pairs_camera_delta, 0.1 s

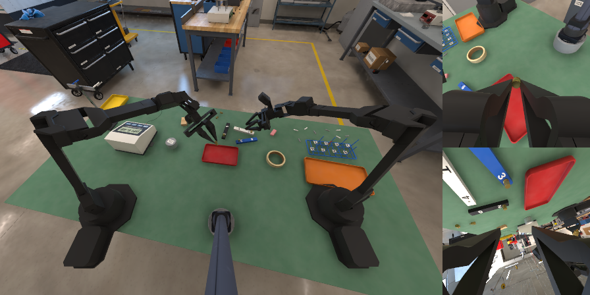R 128 -108 723, -84 30 46, -19 62 -76, 42. L -31 -31 616, 57 74 36, -72 66 -23, 11. Head 0 55. Camera 1508, 0 -57 -82

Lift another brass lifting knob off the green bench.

R: position x=+31 y=-2 z=+34 rotation rx=+6.7 ry=+2.3 rz=+2.9 grip=-1 | L: position x=-20 y=+22 z=-6 rotation rx=-0.7 ry=-14.4 rz=-2.5 grip=-10
